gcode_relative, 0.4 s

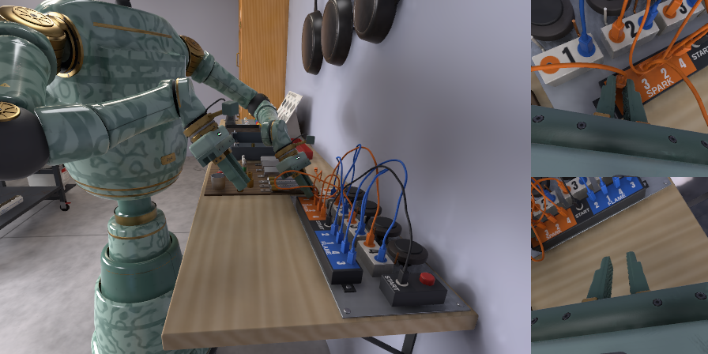R 435 -119 991, 60 13 -79, 21 -98 -1, 21. L 528 155 876, 62 -14 -77, -22 -98 0, 12. Base. Camera 688 -641 1214, -34 88 -34, 93 37 3

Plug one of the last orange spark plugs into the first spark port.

T1 G91 G1 X0.3 Y0.0 Z-0.2 A0.0 B0.0 C0.0 S20.2
T2 G91 G1 X0.2 Y0.5 Z9.4 A0.0 B0.0 C0.0 S0.0
